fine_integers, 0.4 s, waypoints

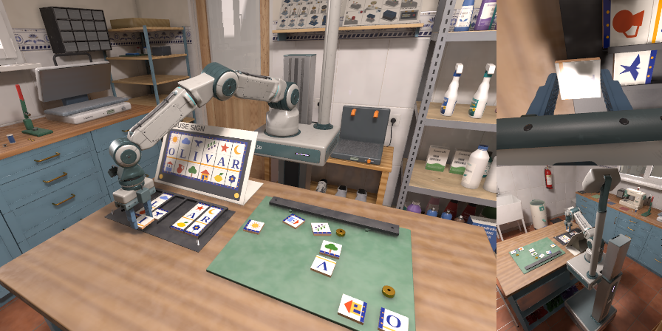R 712 -201 35, 0 0 -100, -100 -2 0, 49. Base. Camera 1148 423 531, -79 -44 -43, -47 88 -3
71161,-20121,3483,-22396,21976,6,4882,0,0,0

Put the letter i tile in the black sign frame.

70974,-20173,1620,-22404,21963,-7,3882,19,3,0
